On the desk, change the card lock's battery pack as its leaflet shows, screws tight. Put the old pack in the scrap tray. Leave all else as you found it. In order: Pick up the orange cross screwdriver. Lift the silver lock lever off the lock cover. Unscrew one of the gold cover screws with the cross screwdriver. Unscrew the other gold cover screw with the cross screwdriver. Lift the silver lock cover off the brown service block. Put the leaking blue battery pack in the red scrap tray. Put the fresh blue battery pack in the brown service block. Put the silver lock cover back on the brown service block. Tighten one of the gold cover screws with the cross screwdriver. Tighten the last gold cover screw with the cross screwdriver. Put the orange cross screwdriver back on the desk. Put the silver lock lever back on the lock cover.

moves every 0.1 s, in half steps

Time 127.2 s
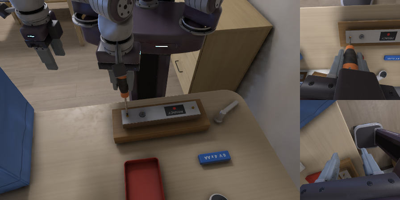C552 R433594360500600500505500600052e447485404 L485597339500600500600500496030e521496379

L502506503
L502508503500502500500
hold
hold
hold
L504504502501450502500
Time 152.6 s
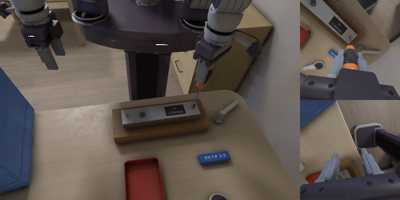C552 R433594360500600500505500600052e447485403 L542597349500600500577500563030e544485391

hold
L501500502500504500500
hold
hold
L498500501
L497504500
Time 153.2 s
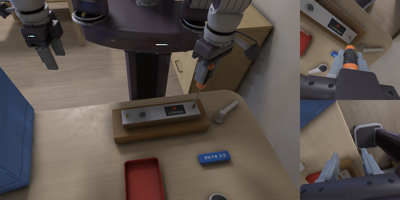C552 R433594360500600500505500600052e447485403 L542597349500600500580500559030e544485391

L498508501
L500508503
hold
L500500503501502502500
hold
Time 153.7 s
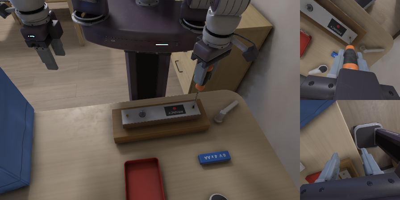C552 R433594360500600500505500600052e447485403 L542599349500600500581500559030e544486390

hold
L498500501501450502500
L498502501500400500500
L500502500500382500500
L501502502501380502500
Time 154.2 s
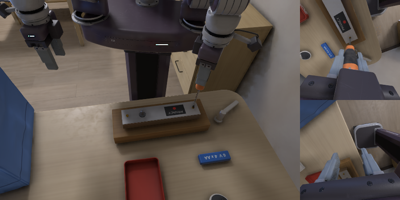C552 R433594360500600500505500600052e447485403 L542599349500600499535500594030e544486390

L501502502501380502500
L500502500500380500500
L500502500500380500500
L500502500500380500500
L501500502500380500500
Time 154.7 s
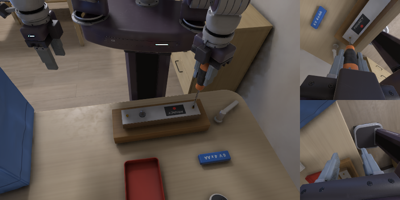C552 R433594360500600500505500600052e447485403 L542599349500600499431500573030e544486390

L501500502500380500500
L501500502500380500500
L501500502500380500500
L501500502500382500500
L501500502500382500500
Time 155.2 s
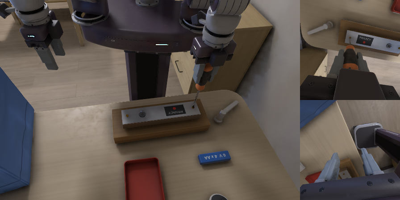C552 R433594360500600500505500600052e447485403 L542599349500600499405500470030e544486390

L501500502502380499500
L501500502502380499500
L501500502500380500500
L502500503500380500500
L502500503500382500500
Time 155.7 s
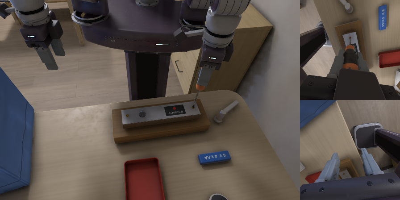C552 R433594360500600500505500600052e447485403 L542599349500600500486500401030e544486390

L501500502502382499500
L501500502502380499500
L500500503502390499500
L500494503500436500500
L501488502501492502500
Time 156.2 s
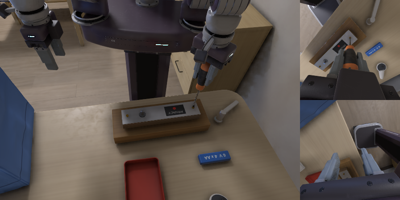C552 R433594360500600500505500600052e447485403 L542598349500600500572499430030e544486391

L500488500503552500500
L500494500502596499500
L500498500500614500500
L500498500501616502500
L500498500501618502500
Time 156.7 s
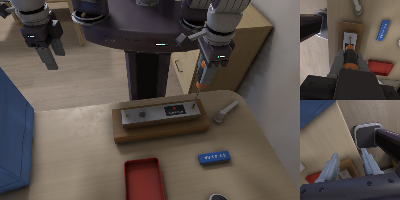C552 R433594360500600500505500600052e447485403 L542597349500600501500501400030e544485391

L501498502500618500500
L501498502500618500500
L501500502501618502500
L500500500501618502500
L500498500500618500500
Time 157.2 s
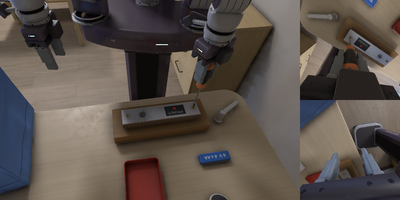C552 R433594360500600500505500600052e447485403 L542597349500600500411500455030e544485391

L500498500500618500500
L501498502500620500500
L501500502500618500500
L500500500500618500500
L498498501500618500500
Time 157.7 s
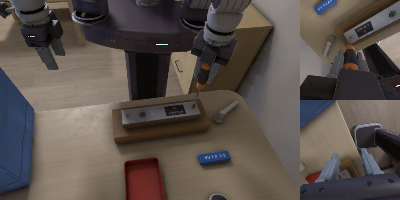C552 R433594360500600500505500600052e447485403 L542597349500600500420500560030e544485391

L498498501500618500500
L501498502500618500500
L501498502500618500500
L500498500500618500500
L500500500500618500500
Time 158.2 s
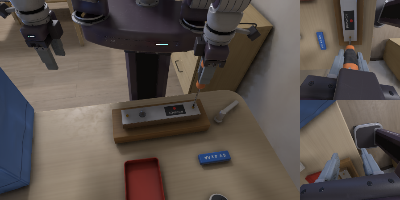C552 R433594360500600500505500600052e447485403 L542597349500600500518500598030e544485391

L500500500500618500500
L501498502500612500500
L501498502500570500500
hold
L498498501500504500500
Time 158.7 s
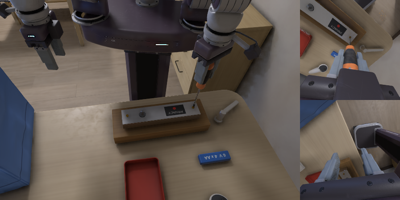C552 R433594360500600500505500600052e447485403 L542597349500600500580500560030e544485391

hold
L500500500
L501502502
L501504502
L501508502
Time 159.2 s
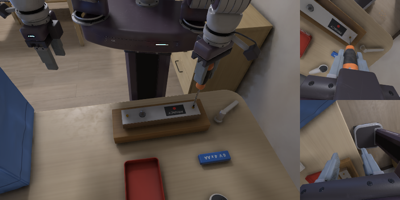C552 R433594360500600500505500600052e447485403 L542598349500600500581500559030e544485391

L500508503
L500504503
hold
hold
L501502502501452502500
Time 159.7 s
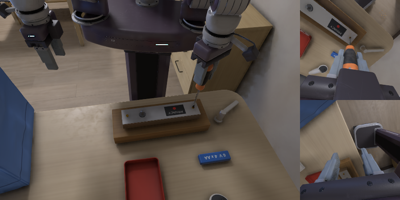C552 R433594360500600500505500600052e447485403 L542599349500600500581500559030e544486390

L501502502501402502500
L500502503500380500500
L500502503500378500500
L501502502500380500500
L501502502500380500500
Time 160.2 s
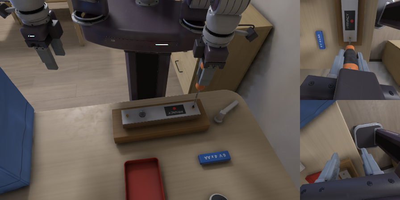C552 R433594360500600500505500600052e447485403 L542598349500600499492501600030e544486390

L501502502500378500500
L501502502500378500500
L501502502500378500500
L501502502500380500500
L501502502500380500500
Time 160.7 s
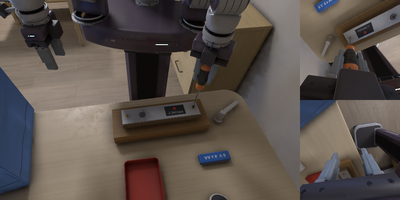C552 R433594360500600500505500600052e447485403 L542598349500600499407500536030e544486391

L501502502500380500500
L503502500500378500500
L503502500500378500500
L501502502502380499500
L501500502502380499500
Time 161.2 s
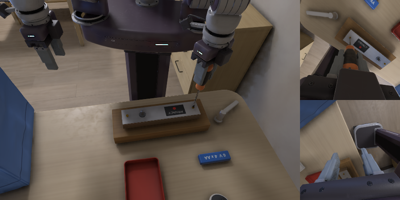C552 R433594360500600500505500600052e447485403 L542598349500600500427500432030e544486390

L502500503500380500500
L502500503500378500500
L502500503500380500500
L500500503502380499500
L500500503502382499500
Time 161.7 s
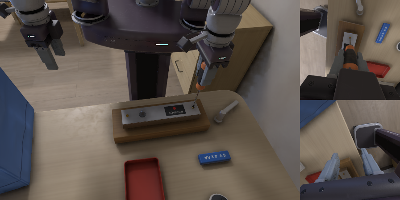C552 R433594360500600500505500600052e447485403 L542598349500600499530499405030e544486390

L501500502503390500500
L501494502501436502500
L501488502500492500500
L498488501502552499500
L498494501502596499500
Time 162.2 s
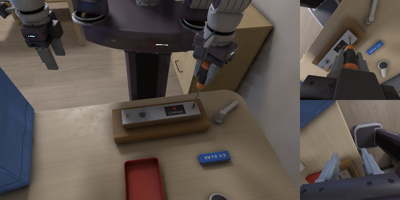C552 R433594360500600500505500600052e447485403 L542597349500600500560500420030e544485391

L500498500501614502500
L500498500501616502500
L501498502500618500500
L501498502500618500500
L501500502501618502500
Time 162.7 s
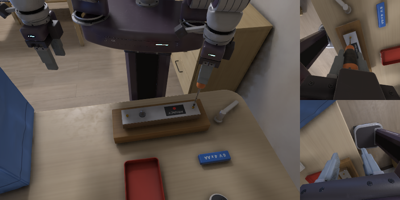C552 R433594360500600500505500600052e447485403 L542597349501600500457500410030e544485392

L500500500501618502500
L500498500500618500500
L500498500500618500500
L500498500500618500500
L500500500500618500500
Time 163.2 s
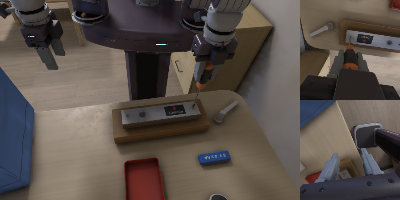C552 R433594360500600500505500600052e447485403 L542597349500600500400500498030e544485392

L501500502500618500500
L501498502500620500500
L501498502500620500500
L500498500500618500500
L498500501500616500500
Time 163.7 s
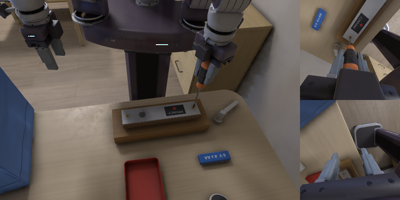C552 R433594360500600500505500600052e447485403 L542597349500600500453500589030e544485392

L498498501500618500500
L501498502500618500500
L501498502500618500500
L501500502500618500500
L500500500500610500500
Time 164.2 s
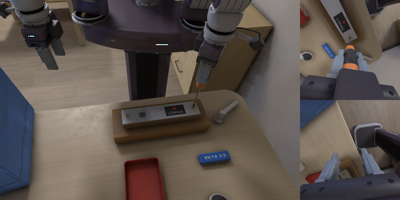C552 R433594360500600500505500600052e447485403 L542597349500600500558500581030e544485391

L500498500500570500500
L500498500500526500500
hold
hold
L501502502500500500500
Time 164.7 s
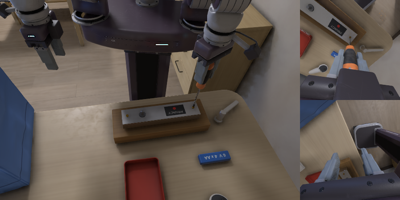C552 R433594360500600500505500600052e447485403 L542597349500600500580500560030e544485391

L500504503
L500506503
L500508503
hold
hold
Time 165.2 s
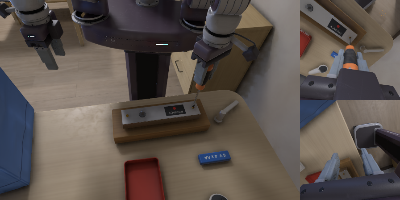C552 R433594360500600500505500600052e447485403 L542598349500600500580500559030e544486390

L501502502501452502500
L501502502500402500500
L500502503500382500500
L500502503500380500500
L501502502500378500500
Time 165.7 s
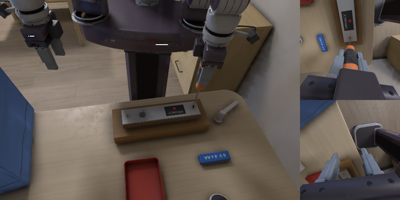C552 R433594360500600500505500600052e447485403 L542598349500600499503501600030e544486391

L501502502501378502500
L501502502500380500500
L501502502500380500500
L501502502500380500500
L501502502500380500500
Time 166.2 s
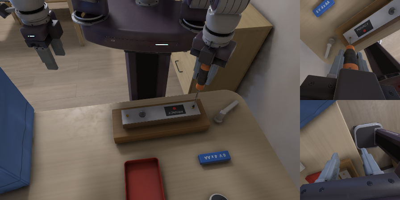C552 R433594360500600500505500600052e447485403 L542598349500600499411501546030e544486391

L501502502502378499500
L503502500501378502500
L503502500500380500500
L501502502502380499500
L501502502502380499500
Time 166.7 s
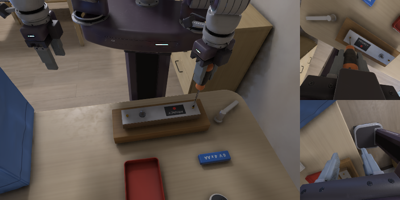C552 R433594360500600500505500600052e447485403 L542598349500600500420500440030e544486390

L502502503500380500500
L502500503500378500500
L502500503502378499500
L501500502502380499500
L501500504502382499500
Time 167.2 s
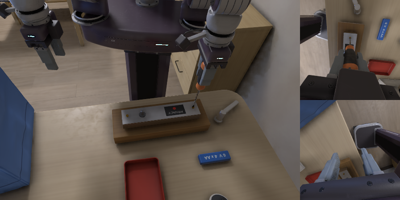C552 R433594360500600500505500600052e447485403 L542598349500600500519500402030e544486390

L501500504500380500500
L501500504500388500500
L501494502503434500500
L500488500503492500500
L500488500502552499500
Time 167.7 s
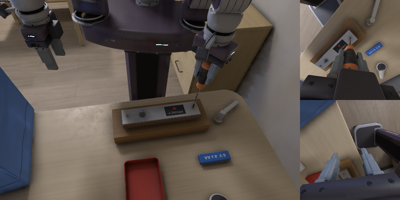C552 R433594360500600500505500600052e447485403 L542597349500600500567500426030e544485391

L500494500500596500500
L500498500501616502500
L500498500501618502500
L501498502500618500500
L501498502500618500500
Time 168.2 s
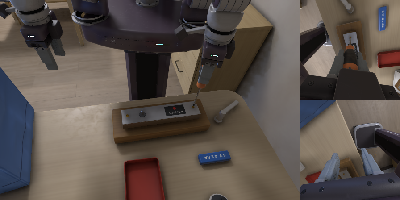C552 R433594360500600500505500600052e447485403 L542596349500600500467500406030e544485392

L500500500500618500500
L500500500500618500500
L501498502500618500500
L501498502500618500500
L500498500500616500500
